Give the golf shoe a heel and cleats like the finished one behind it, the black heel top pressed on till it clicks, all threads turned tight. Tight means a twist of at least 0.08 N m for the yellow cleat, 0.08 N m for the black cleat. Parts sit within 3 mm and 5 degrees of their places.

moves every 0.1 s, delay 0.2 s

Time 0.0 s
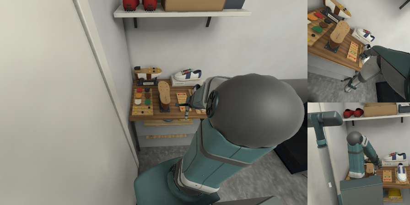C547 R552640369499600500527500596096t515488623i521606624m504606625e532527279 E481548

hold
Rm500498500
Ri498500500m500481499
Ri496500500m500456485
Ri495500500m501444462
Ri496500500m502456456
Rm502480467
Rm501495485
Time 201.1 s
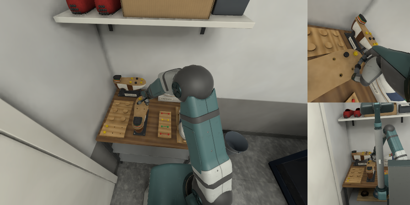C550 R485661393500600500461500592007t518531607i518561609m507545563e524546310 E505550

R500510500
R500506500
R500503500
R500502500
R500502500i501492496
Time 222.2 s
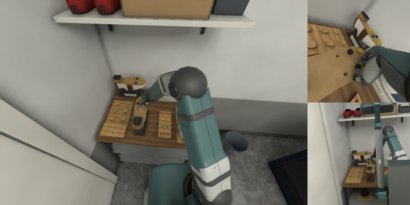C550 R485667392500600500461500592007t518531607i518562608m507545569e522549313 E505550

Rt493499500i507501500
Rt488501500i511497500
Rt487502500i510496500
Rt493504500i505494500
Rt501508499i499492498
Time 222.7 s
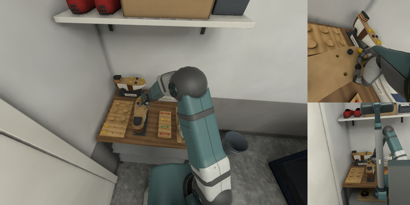C550 R485667393500600500461500592009t509530607i528563608m507545569e522549313 E505550

Rt507512497i495489496
Rt509510498i494490496
Rt508508497
Rt508508496i494492495
Rt509508495
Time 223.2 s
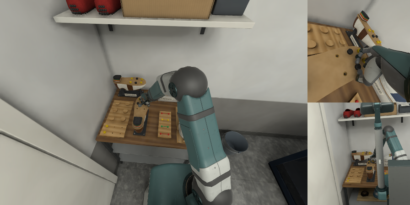C550 R485667393500600500461500592002t508534608i527558609m507545569e522549313 E505550

Rt510508495
Rt511509495i495492495
Rt511509495
Rt511509494i495491494
Rt511510494i498490494
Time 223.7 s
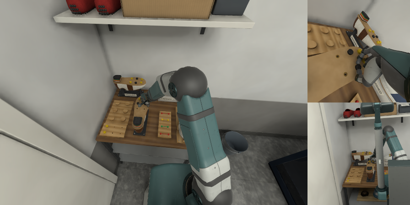C550 R485667392500600500461500592005t510533608i522561609m507545569e522549313 E505550

Rt508509495
R500501500t507505496i501494496
Rt508500499i500501499
Rt508496499i499505499
Ri499504500
Rt502497500
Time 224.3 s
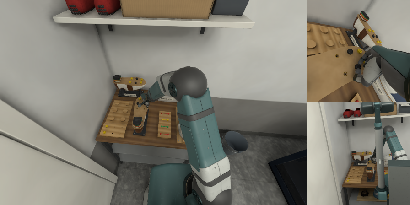C550 R484667392500600500461500592008t518531607i518563608m507545569e522549313 E505550

Rt499499500
R502500501i500501500
Rt500500499
Rt499499500i500501500m500499503
Rt498499500i500501500m499499505
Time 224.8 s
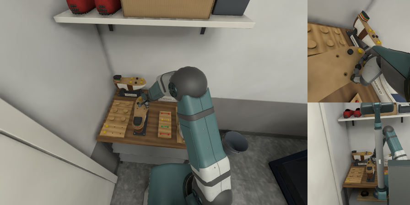C550 R485667393500600500461500592012t519528606i517565608m507545569e522549313 E505550

Rt498500501
R500500499t499501500
R499499499i500499500m500500501
Rt500505500i500495500
Rt500505500
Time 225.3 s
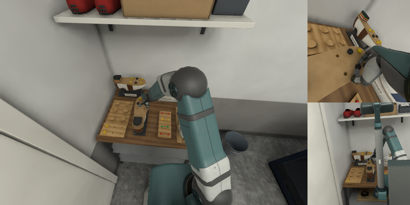C550 R485667392500600500461500592012t518528607i518566608m506544574e522549313 E505550

Ri501495500
Rt500498500i501495500
Rt500500498i500497498
Rt501505497i501493496m500500497
Rt501511495i502490494
Rm500500497
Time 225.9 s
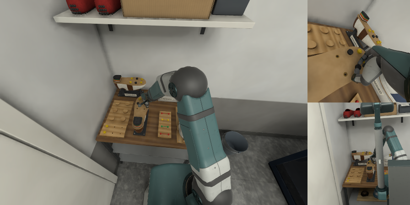C550 R485667392500600500461500592007t518530606i518561608m506544574e522549313 E505550

Rt500506497i501493496m500500497
Rt500503498i501496497m500500497
Rm500500497
Ri501495497m500500497
Rt501508497i502490496m500500499
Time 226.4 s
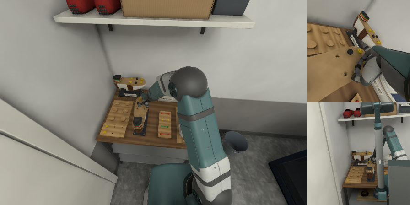C550 R485667392500600500461500592006t518532606i518562608m506544568e522549313 E505550

Rt501504498i501497498m500500502
Rt500498500i500505500m500500504
Rt499498500i501505500m500500504
Rt495498500i505504500m500500504
R500500500t490500500i509499500
Rt488502500i510496500m500501502
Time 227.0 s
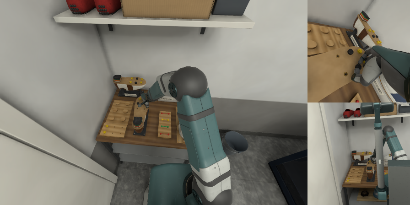C550 R485667392500600500461500592010t517530606i520566608m506544571e522549313 E505550

Rt492503500i507495500m500501502
Rt499506499i501493499
Rt505510498i496490497
Rt507512497i493489496m500500501
Rt508509498
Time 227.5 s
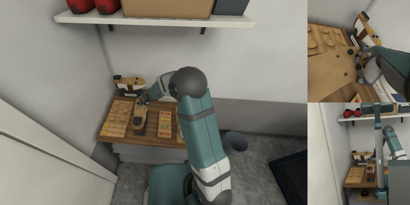C550 R485667392500600500461500592002t507534606i528558607m506544574e522549313 E505550

Rt508508497i495493496m500500501
Rt509508496
Rt509508495i496493495
Rt509508495i495493495
Rt509508495
Rt509508495i495493495
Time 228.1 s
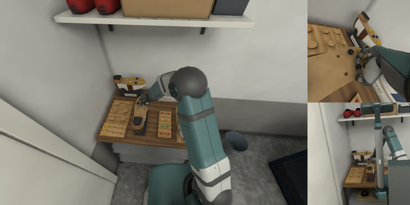C550 R484667392500600500461500592002t510534607i526558608m506544575e522549313 E505550

Rt508508495
Rm500500501
Rt503507496i499493496
Rt502502498i499500498
Rt500497499i500506500
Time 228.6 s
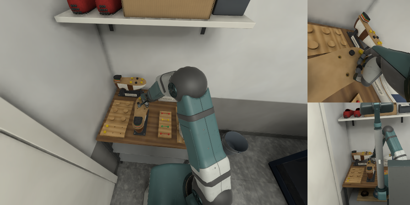C550 R484667392500600500460500592004t517533606i521560608m506544576e523549313 E505550

Rt500496499i500506500
Ri500505500
Rt500498500i499502500
R499500499t501499500i498501500
Rt500501500i501500500
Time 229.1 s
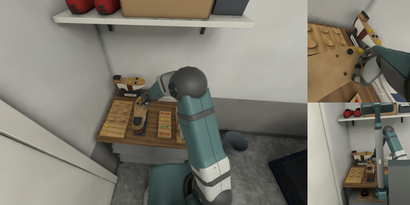C550 R485667392500600500461500592011t517529605i520566608m506544576e522549313 E505550

Rt500499500i499500500m500500499
R499500500t499498501i498500500m500499498
hold
R499497499501499500500t499496501i498503500
R493487496501498500500
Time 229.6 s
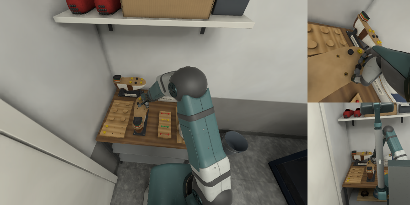C550 R484667392500600500461500592012t517528606i518567608m506544575e522549313 E505550

R484481491500496500500t500497500
R470486482500493500500
R457496476500491500500
R451503473500489500500
R450507472500489500500
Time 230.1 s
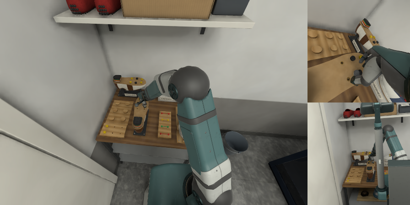C550 R475661387500600501454499589017t517524606i517570608m506543574e519546308 E505550

R451509472500489500500
R450510472500490501500
R450512472500490501500
R451513471500490500500
R452515471500490500500
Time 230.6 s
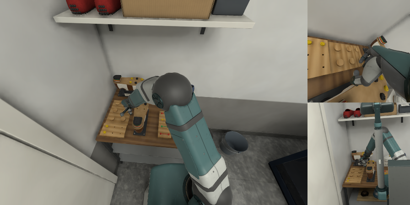C550 R449666373500600501437499578017t517524606i517570608m506543574e507550305 E505550

R452517472500490500500
R453519473500491500500
R455522474500492501500
R457526474500492501500
R462528478500493501500
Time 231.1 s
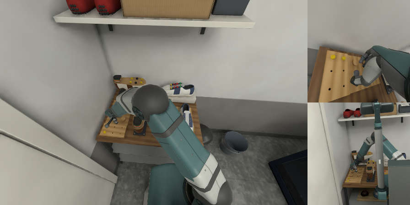C550 R424675359500600500424500565017t517524606i517570608m506543574e493560303 E505550

R474528484500495500500
R486523491
R494512496500499501500
hold
R500500499
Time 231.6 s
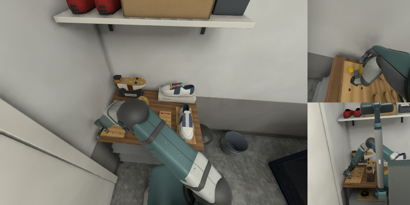C550 R410689351500600500418500557017t517524606i517570608m506543574e484571303 E505550

hold
hold
hold
hold
R501508500
R501517501
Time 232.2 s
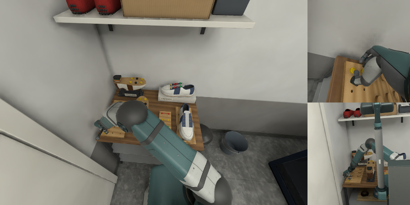C550 R409689351500600500418500557017t517524606i517570608m506543574e484571303 E505550

R501521501
R501518500
R501510500
hold
hold
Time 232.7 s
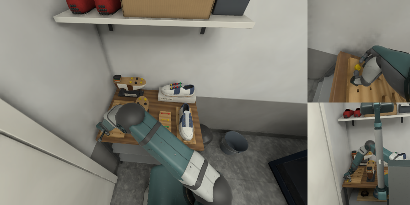C550 R410697351500600500418500557017t517524606i517569608m506543574e481576305 E505550

Rt501505500i501495500
hold
hold
Ri500495500
Rt500501500i500495500
Rt500502500i500495500
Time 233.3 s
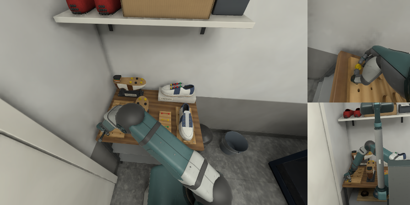C550 R410697351500600500418500557010t518529606i518565608m506543574e481576305 E505550

Rt500503500i501495500
Rt500501499i500498499
Rt500505497i501494496m500500497
Rt501509495i502491494
Rt501510495i502490494m500500497
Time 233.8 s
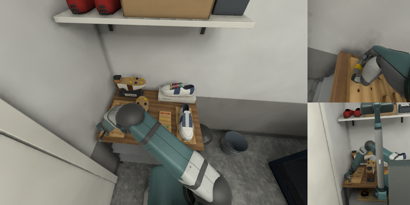C550 R410697351500600500418499557007t518530607i518561608m506543574e481576305 E505550

Rt501511495i502488494m500500497
Rm500500497
Rm500500497
Rm500500497
R501498500
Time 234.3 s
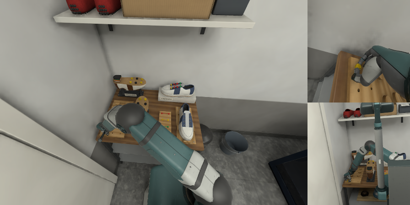C550 R410697351500600500418499557006t518531607i518561608m506543569e481576305 E505550

R504487502500501500500m500500497
R510475505500502500500
R522469511500504500500m500500497
R532467517500506500500
R538468521500507500500
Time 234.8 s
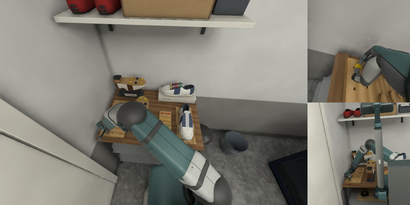C550 R413690352499600501419499559006t518531607i518561608m506543565e486569304 E505550

R540470522500508499500m500501499
R542472523499508499500
R543474523500508499500
R543476523500509500500
R544476524500509500500
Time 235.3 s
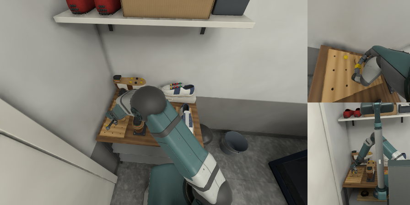C550 R433674363500600500428499570006t518531607i518561608m506544563e500554305 E505550

R545478525500509499500
R546479526500510499500
R546482525500510500500
R544486524500509500500
R536495520500508499500
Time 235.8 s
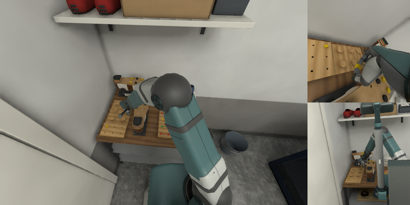C550 R457662375499600500442499581006t518531607i518561608m506544563e514546304 E505550

R526502515500505499500
R515505508500503499500
hold
hold
hold
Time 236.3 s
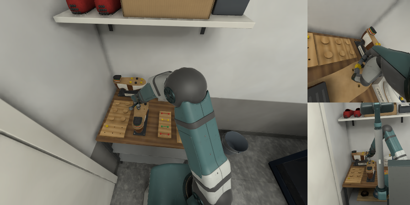C550 R470661383500600500450500587006t518531607i518561608m506544563e519545306 E505550

hold
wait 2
R500505500
R500510500
R499511500500500500500
R500510500
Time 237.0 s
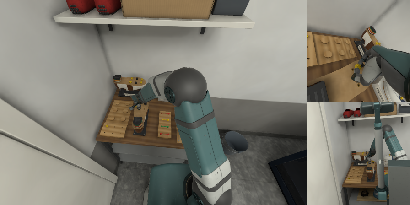C550 R470662383500600500450500587006t518531607i518561608m506544563e518546307 E505550

R500506500
R500503500
R500502500
R500502500
R500502500
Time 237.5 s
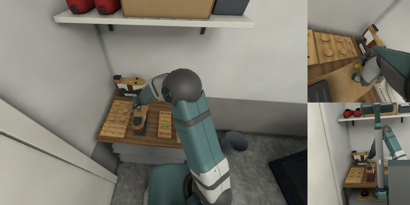C550 R470666383500600500450500587006t518531607i518561608m506544563e517547309 E505550

R500502500
hold
R500501500
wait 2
Rt501505498i501496498m500500501
Rt501498500i500504500m500500502
Rt499497500i501505500m500500503
Rt495498500i505504500m500500503
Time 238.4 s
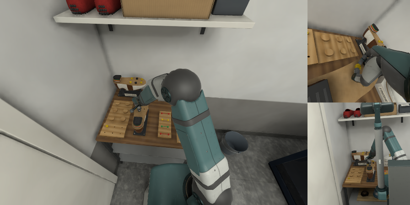C550 R470667383500600500450500587007t518531607i518561608m506544563e517548309 E505550

Rt491500500i509500500m500500503
Rt489502500i511497500
Rt491503500i507495500
Rt497506499i501493499m500500501
Rt504510498i496490497
